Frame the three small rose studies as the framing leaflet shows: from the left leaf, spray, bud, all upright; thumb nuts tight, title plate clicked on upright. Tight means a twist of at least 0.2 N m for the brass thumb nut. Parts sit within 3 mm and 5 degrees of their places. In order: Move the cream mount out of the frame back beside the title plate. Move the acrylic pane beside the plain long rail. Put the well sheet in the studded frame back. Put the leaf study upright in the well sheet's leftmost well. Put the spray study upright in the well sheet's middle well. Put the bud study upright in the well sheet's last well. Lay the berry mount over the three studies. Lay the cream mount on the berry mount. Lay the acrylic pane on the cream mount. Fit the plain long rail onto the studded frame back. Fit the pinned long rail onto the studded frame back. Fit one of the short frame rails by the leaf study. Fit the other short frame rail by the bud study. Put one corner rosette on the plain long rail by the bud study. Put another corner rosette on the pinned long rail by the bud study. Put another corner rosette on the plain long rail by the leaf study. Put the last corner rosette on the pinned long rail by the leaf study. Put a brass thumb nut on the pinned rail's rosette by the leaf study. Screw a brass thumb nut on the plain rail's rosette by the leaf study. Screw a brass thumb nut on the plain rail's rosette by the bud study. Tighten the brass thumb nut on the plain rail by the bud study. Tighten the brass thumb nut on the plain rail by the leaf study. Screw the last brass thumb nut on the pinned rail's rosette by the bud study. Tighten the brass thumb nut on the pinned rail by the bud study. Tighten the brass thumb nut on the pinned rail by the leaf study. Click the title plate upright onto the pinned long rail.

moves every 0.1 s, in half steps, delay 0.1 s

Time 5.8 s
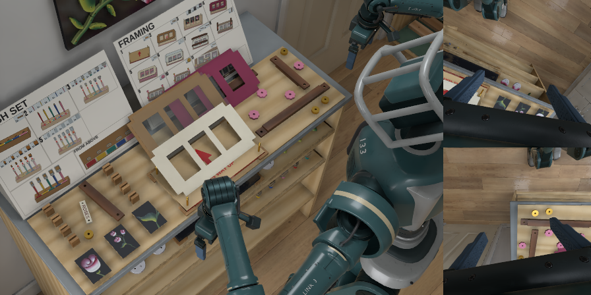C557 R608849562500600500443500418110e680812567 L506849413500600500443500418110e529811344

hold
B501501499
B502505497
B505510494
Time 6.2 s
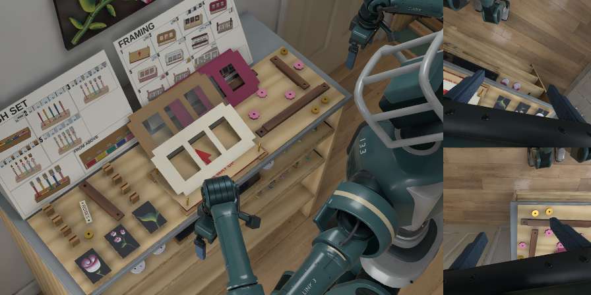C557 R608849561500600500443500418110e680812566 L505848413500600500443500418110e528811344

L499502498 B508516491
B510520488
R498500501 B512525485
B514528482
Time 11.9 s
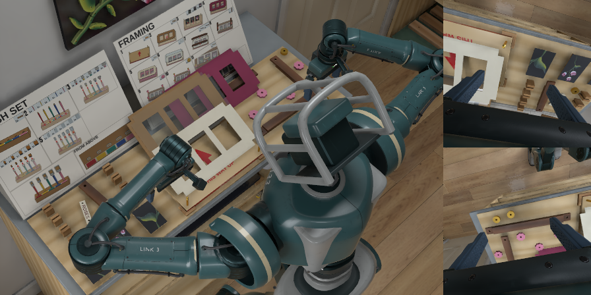C557 R581859538500600500426500433110e652822527 L477870464486598515426500433110e439819399

L552520588509500508500e522504612
L554520587510500507500e532504607
L554520587510500507500e537510602
Re500500500 L554520587510500507500e543510596
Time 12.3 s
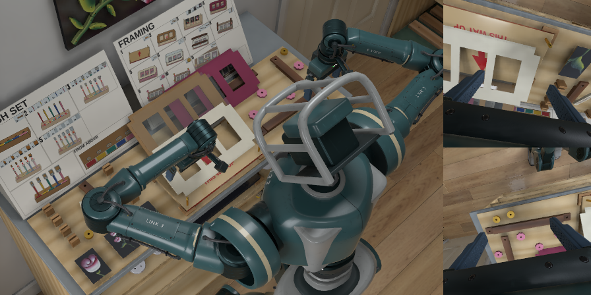C557 R580859538500600500426500433110e652822527 L489875483480596521426500433110e445820423

L554520587507500507500
L548518581507502507500
L529510551
L509504517
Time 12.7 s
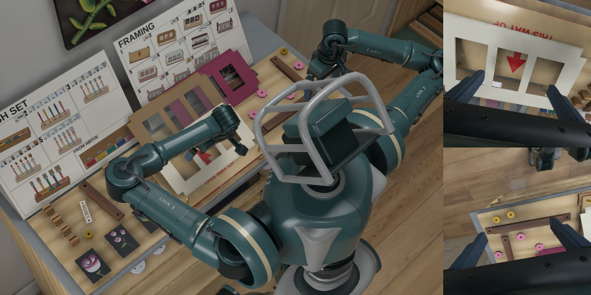C557 R581859538500600500426500433110e652822527 L500879500476594526426499433110e455822439

hold
hold
L497516503501500501500
L492534506
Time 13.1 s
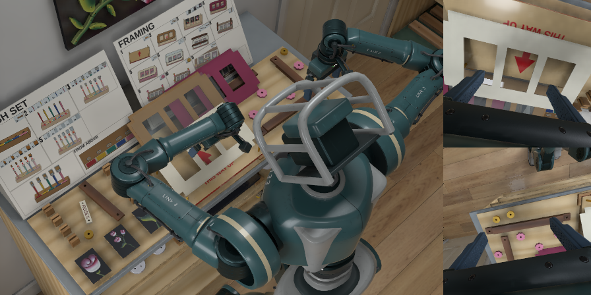C557 R581859538500600500426500433110e652822527 L500879501476593527426500433110e455822439

L490540508
L490536508503500500500
L495526506
L496516502500500500500
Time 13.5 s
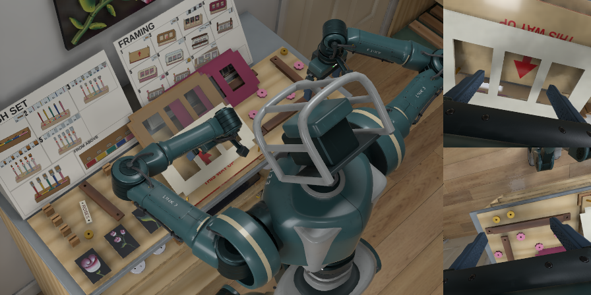C557 R581859538500600500426500433110e652822527 L499887502475593528426500433110e455826439

L497506500
hold
L500500500
L500500500500500500474
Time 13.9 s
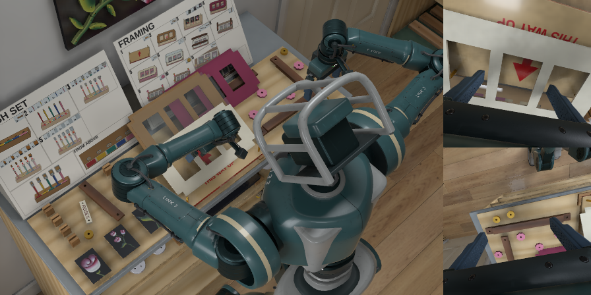C557 R581859538500600500426500433110e652822527 L498888502475593528426500433110e455827439

hold
hold
hold
hold
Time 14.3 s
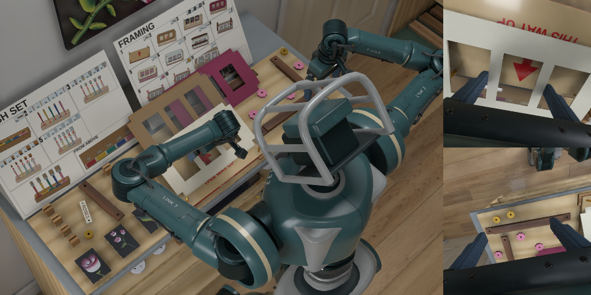C557 R581859538500600500426500433110e652822527 L498888502475593528426500433096e455827439

hold
L500462500
L494426497
L471422484497500497500
L445444469494500495500
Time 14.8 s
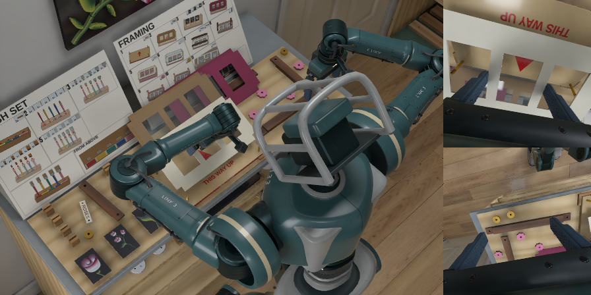C557 R581859538500600500426500433110e652822527 L496877501476593527426500433096e453821436

L421470456491500492500
L410490451490500491500
L404498448490500491500
L404500448491500492500
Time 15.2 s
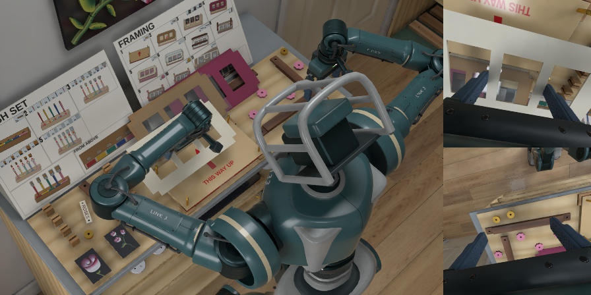C557 R581859538500600500426500433110e652822527 L477873491483596520425501433096e443819418

L404500448490500493500
L404500445488500492500
L404500445490500491500
L405500446490500491500
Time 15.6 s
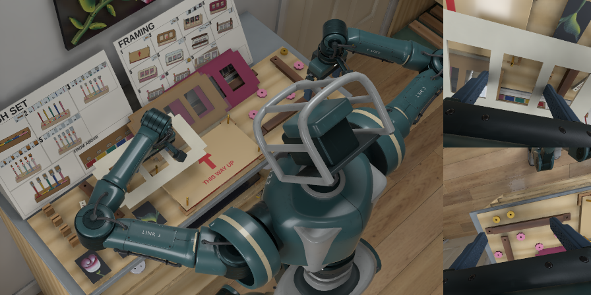C557 R581859538500600500426500433110e652822527 L456873480489598513425501434096e439820400

L404500448488498492500
L404500448488498492500
L404500448490500491500
L408504449491500492500
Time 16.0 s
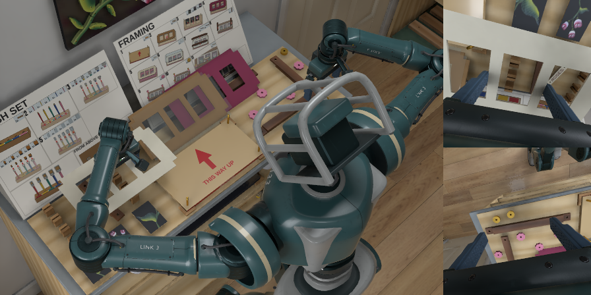C557 R581859538500600500426500433110e652822527 L436873468496600505426501433096e438821390

L423520457491500495500
L440540467493500496500
L467560483
L488564495
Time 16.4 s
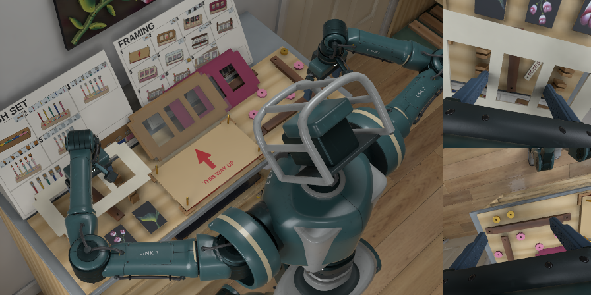C557 R581859538500600500426500433110e652822527 L423881461500600501426500433096e438824387

L500542500
L501514501500500500500
hold
hold
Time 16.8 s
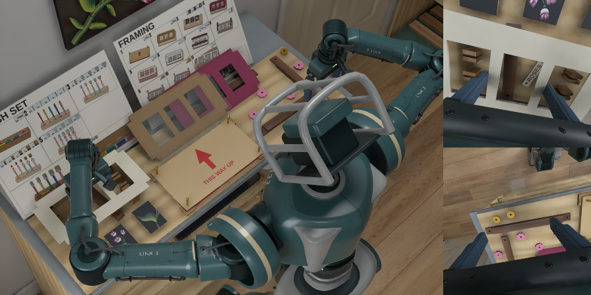C557 R581859538500600500426500433110e652822527 L423886461500600501426500433096e439826387

L497512503
L496526504
L497526503
L499514501
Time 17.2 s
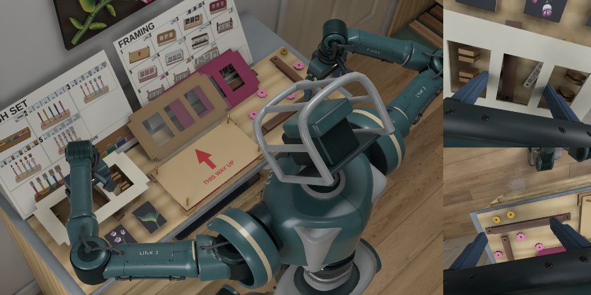C557 R580859538500600500426500433110e652822527 L422890462500600500426500433096e439828388

L500504500
hold
L500500500
hold
R493502502501500501460 L500500500500498500510
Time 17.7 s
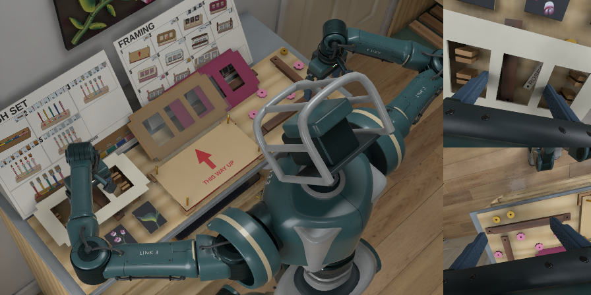C557 R581859538500600500426500433110e652822527 L422891462500600500426500433096e439828388

R458514508505500507460
R421528515508500512460
R402536519509500514462
R399534519511500515500 L501496501500500500460
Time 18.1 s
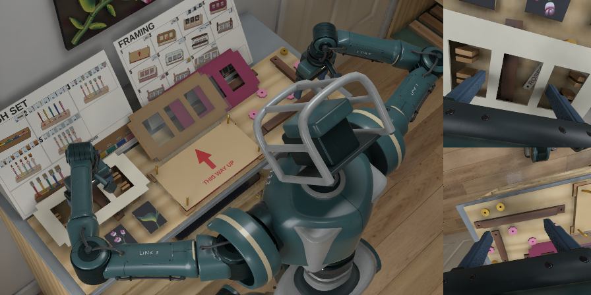C557 R567864541493600504426498433081e643827533 L422891462500600500426500433106e439828388

R400534517512500516500 L509470511503502503460e499480501
R400534517511498518500 L520448526507502504460e499474504
R400534520511498518500 L541458550513500506465
R400534520511500515500 L557486571517500510500
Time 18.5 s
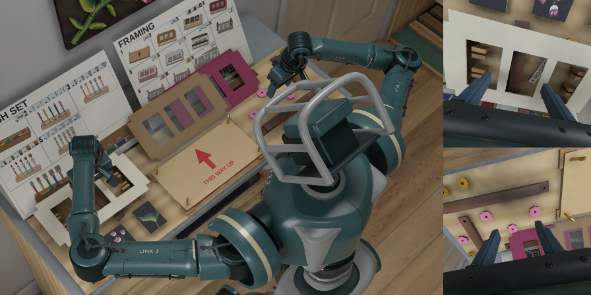C557 R545871545481598512427494432061e628835540 L427884467497600506426501433078e438824390

R399534519511500515500 L563500582519502512500
R399534519511500518500 L565502583522502512500
R399534519511500518500 L566500585523502510500
R399534519512500516500 L568500583523502510500
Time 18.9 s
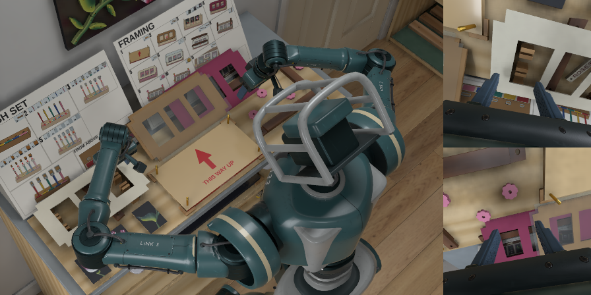C557 R524878549471594519428491431061e613842543 L441884485488597521425505435061e439826399

R399534519512500516500 L565500583522502512500
R407532519509498517500 L565500583522502512500
R443518513506498511500 L565500583522502512500
L560500576520502510500
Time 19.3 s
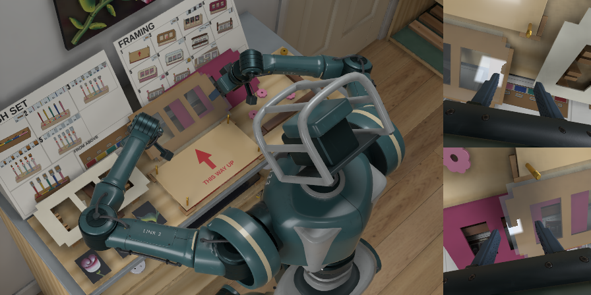C557 R506885553462589524429489430061e601847542 L455884503481591537423509437061e441828412

R499500501 L539500546
L515500516504500501500
L499500501503500500500
L499500499
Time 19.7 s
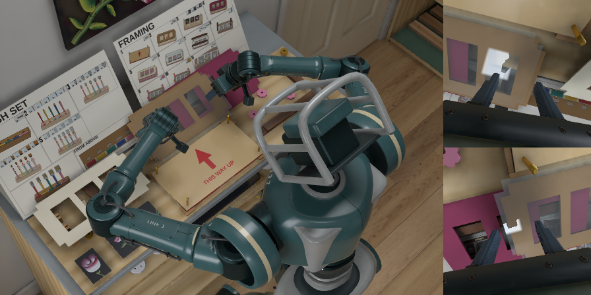C557 R506885553461589525429489430061e601847542 L460884509479588542423511438061e443829417

hold
L500502500
R494508500501500501500 L496514504
R492516500500500503500 L493528507
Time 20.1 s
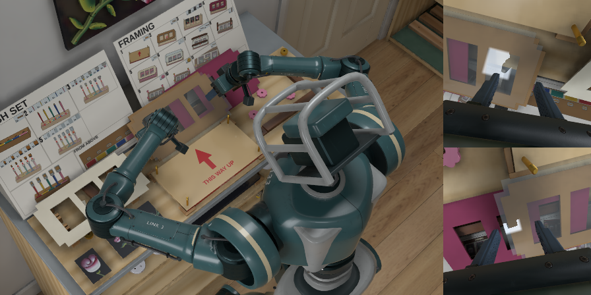C557 R505885553461589525429489430061e601847542 L460885510479588542422511438061e443830417

R492518500500500503500 L495526509500502500500
R496512502 L496516504
L499506501
hold
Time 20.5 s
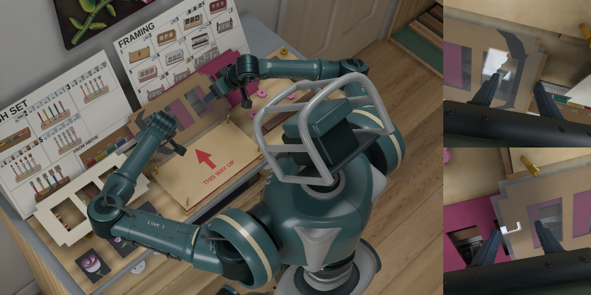C557 R504888553460588525430488430061e600849542 L459888511479588542422511439061e443832418

R497500500 L501502501
R494500497 L504502504
R493500496 L506502505
R496500496 L507502507
R494500495 L507502507
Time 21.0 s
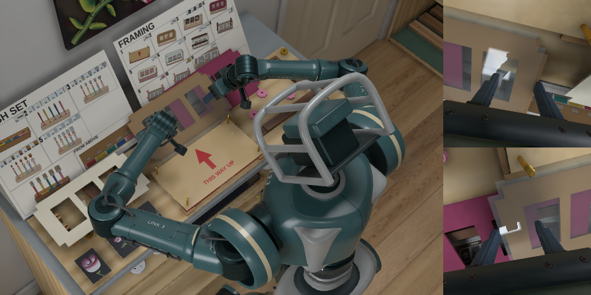C557 R503888552460588525429488430061e599849542 L459888511478588542422510438062e444832419

R494500495 L507502507
L507502507
hold
hold
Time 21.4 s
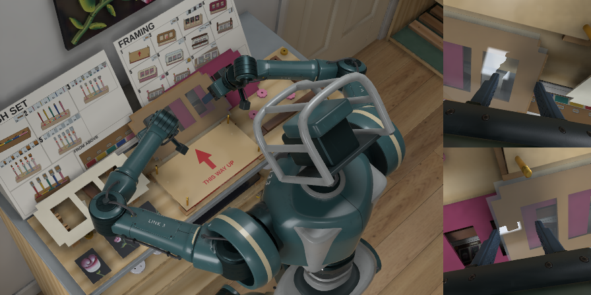C557 R503888552461588526429489431062e599849542 L460888512478588541422509438063e444832419

R494488495 L507490507
R494478495 L509480505
R494482495 L507480504503502497500
R495492493 L507490504
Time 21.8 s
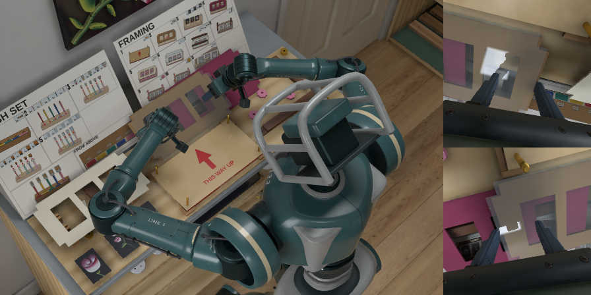C557 R503885552461588526429489431062e599848542 L460886512478588541423510438062e444831419

hold
hold
R500482494488498492500 L512480505491502489500
R504466496478498483500 L517464505479502478500
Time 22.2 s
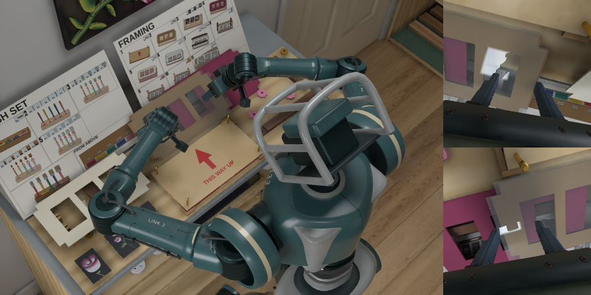C557 R504884552463590523429489431062e598847542 L460885512480590538423510437062e444830420

R508458497473500479500 L519456506475502474500
R514462497472500477500 L526462507476502476500
R530466500475498483500 L542466511480502477500
R550474505480498487500 L563474514485502481500
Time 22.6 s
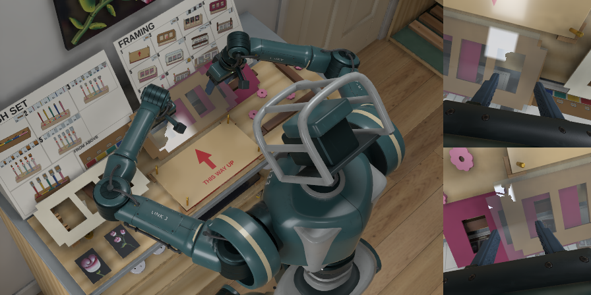C557 R508877553478597506427488433062e592841544 L464877513496598521425511435063e448825428

R573490509487498491500 L586486519491502489500
R588500513491498495500 L600498524495502493500
R597506515494498497500 L609504526497502494500
R597508515494498497500 L610506524498502493500
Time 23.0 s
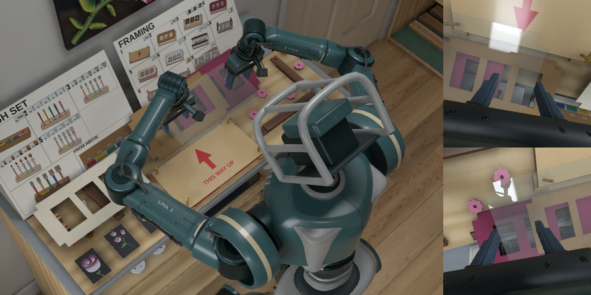C557 R526876557484599500426488434062e607839544 L483877516501599515425511435063e454825438

R596508514493500499500 L609506523498502493500
R596506514493500499500 L609506523498502493500
R597506515494498497500 L610504524497502494500
R597508515493498496500 L610506524497500494500
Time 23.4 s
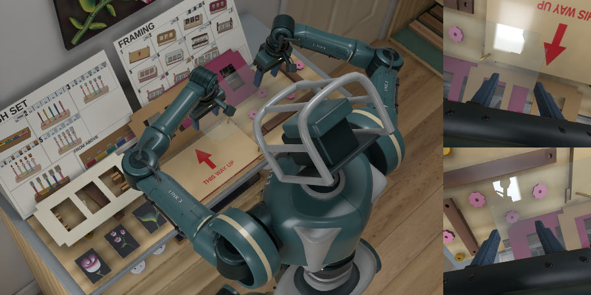C557 R548877561486599497426488434062e626837541 L504878521504599512425511434063e464826449

R597508515493498496500 L609506526498500493500
R596506514494500497500 L609504526498502493500
R596506514493500499500 L609504523498502493500
R588506513493498499500 L603504521498500493500
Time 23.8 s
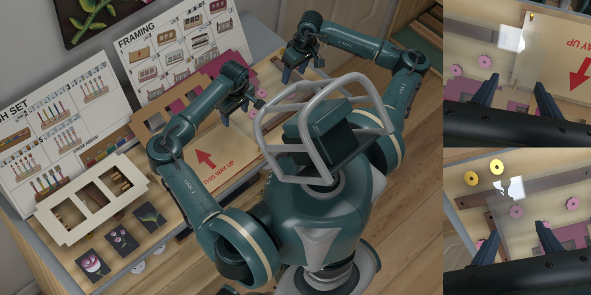C557 R569879565489599494425488435063e641832534 L525880525507599508426511434063e478827459

R554504506 L570502515
R517502499
hold
hold
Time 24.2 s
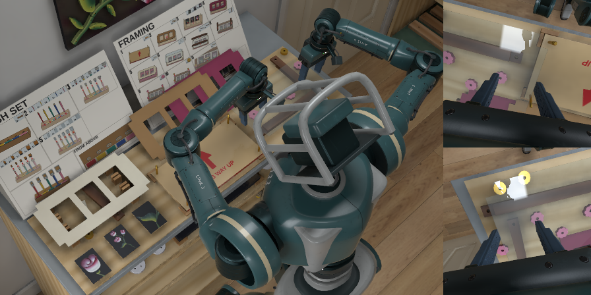C557 R577880567490599493426488434062e646829531 L533880527508599507426511433063e484827462

hold
B500499500
B500495500
B500488500
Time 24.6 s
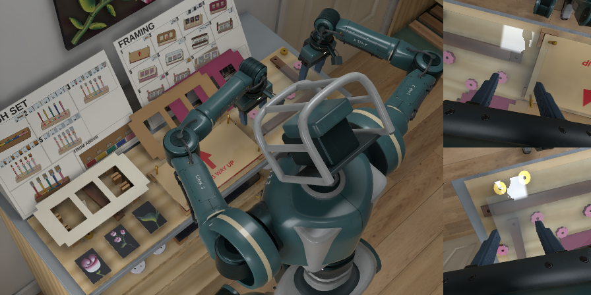C557 R577880567490599493425488434062e646829532 L534880527508599508426511434063e484827462

B500483500
B500483500
B500490500
hold
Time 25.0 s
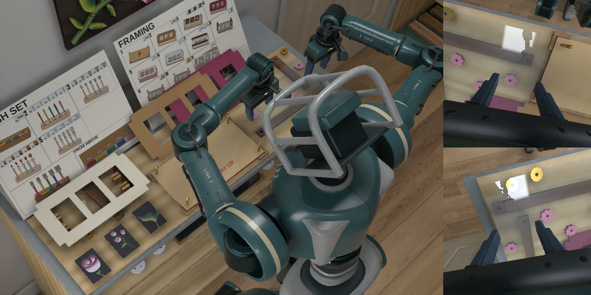C557 R583880572490599493426488434062e651829536 L539881532508599507426511434063e489827467

hold
R493498493
hold
hold
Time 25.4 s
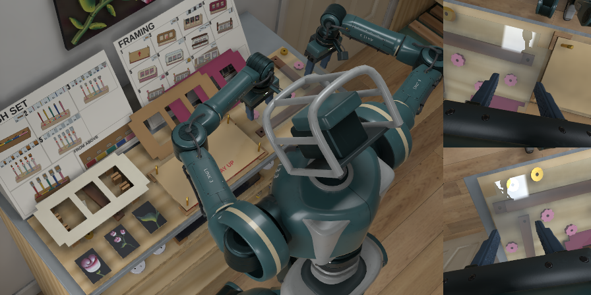C557 R582880571490599493425488434062e651829536 L538880531508599507426511434063e489827466

hold
R494516495 L507514504
R494532495 L507530504
R491540495 L507538504
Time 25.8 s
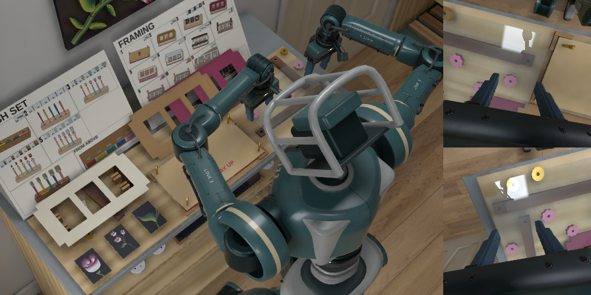C557 R582883571490599493425488434063e651830536 L538884531508599507426511434063e489829466

R491540495 L504538504
R491540495 L507536504
R493536496 L507534504
R494526495497498503500 L507524504
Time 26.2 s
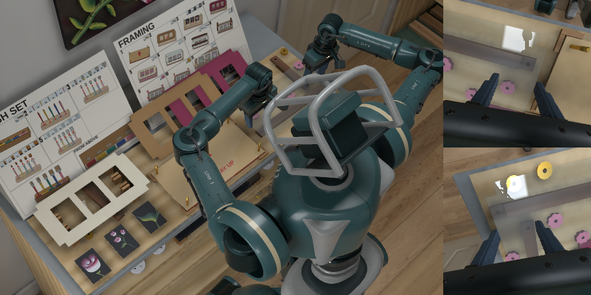C557 R582891572490599493425488434062e650832536 L538892531508599507426511433063e489833466

R493516493 L507512504
L507504504
hold
hold
R497500497499500501507 L503498500501500499507
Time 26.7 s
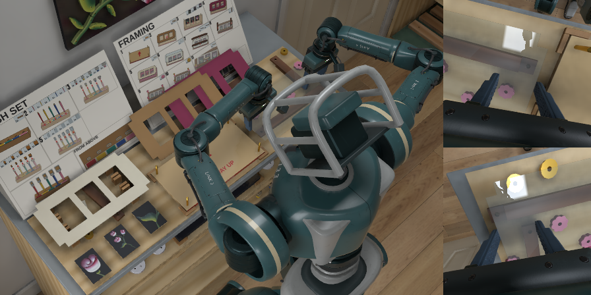C557 R582893572490599493426488434063e650832536 L538894531508599507426511434063e490834466

R501498501 L498498496500500500500
R504498504500500500500 L494500495
R501494501500500500540 L494496495500500500503
R494464497501500501500 L482478484
